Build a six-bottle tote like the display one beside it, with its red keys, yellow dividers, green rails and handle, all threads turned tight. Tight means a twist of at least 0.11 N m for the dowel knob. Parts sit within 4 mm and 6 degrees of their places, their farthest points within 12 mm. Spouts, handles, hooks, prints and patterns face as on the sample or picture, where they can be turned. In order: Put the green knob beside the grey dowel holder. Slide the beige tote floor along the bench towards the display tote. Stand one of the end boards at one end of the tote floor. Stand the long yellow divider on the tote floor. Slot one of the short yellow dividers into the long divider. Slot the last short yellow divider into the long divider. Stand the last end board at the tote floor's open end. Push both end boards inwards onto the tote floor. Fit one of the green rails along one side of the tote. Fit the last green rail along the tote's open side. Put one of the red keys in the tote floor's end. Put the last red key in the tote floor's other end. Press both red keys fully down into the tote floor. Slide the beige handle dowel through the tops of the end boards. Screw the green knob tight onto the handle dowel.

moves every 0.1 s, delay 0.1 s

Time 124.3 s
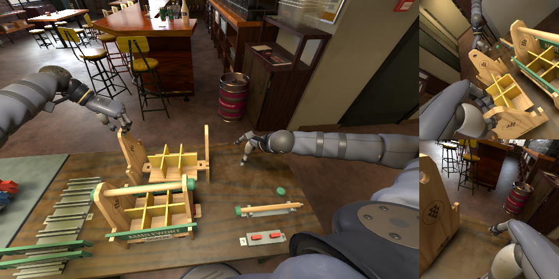C546 R530628359461592498494500600096t515488623i524605625m507606626r490541566l479539559e618560300 L416595357502600500400502494007t515465624i524443626m506443625r489457556l478458551e395546282

L504499499
L503499500
L502499500
hold
L500500500
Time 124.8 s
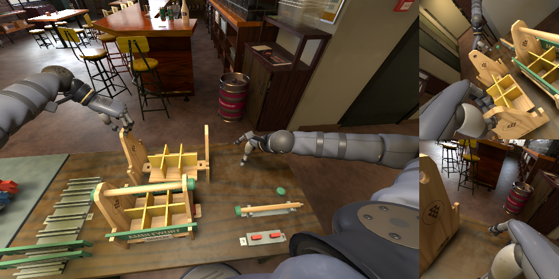C546 R530628359461592498494500600096t515488623i524605625m507606626r490541566l479539559e618560300 L418595357502600500400502494007t515465624i524443626m506443625r489457556l478458551e395546282

L500501500
L500502499
L500502499
hold
hold
L499501500
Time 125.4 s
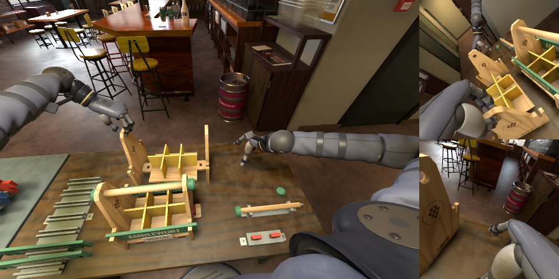C546 R530628359461592498494500600096t515488623i524605625m507606626r490541566l479539559e618560300 L418596357502600500400502494007t515465624i524443626m506443625r489457556l478458551e395547282

L497501500
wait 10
Lt501489497i499506498m500506498
Lt500497499i500502499m500502499
Lt500501500i500499500m500499500
Lt500502500i500497500m500498500
Lt500503500i500496500m500496500
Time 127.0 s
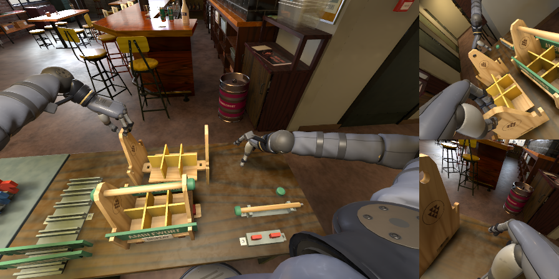C546 R530628359461592498494500600096t515488623i524605625m507606626r490541566l479539559e618560300 L417596357502600500400502494009t514467624i524443625m506443626r489457556l478458551e395547282

Lt500504500i500495500m500494500
Lt500510500i500489500m500489500r500501502l500501501
Lt501507500r500502506l501502505
Lr500502504l500501504
Lr500501507
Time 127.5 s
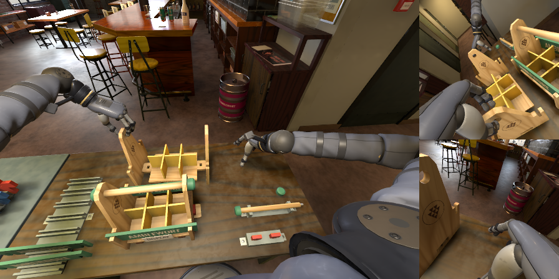C546 R530628359461592498494500600096t515488623i524605625m507606626r490541566l479539559e618560300 L417596357502600500400502494028t514475624i524432625m506432626r490458558l478460553e395547282

Ll501502503
Lr500501505l501502503
Lr500500502l501501503
hold
hold
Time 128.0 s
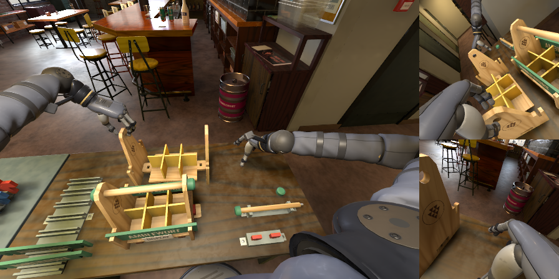C546 R530628359461592498494500600096t515488623i524605625m507606626r490541566l479539559e618560300 L417596357502600500400502494032t515477624i524430625m506430626r490460566l479462558e395547282

Ll500499501
hold
hold
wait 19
R499501500 L500498499t500501500m500499500
R492507501499500503500 L500486499t500509500i500491500m500491500
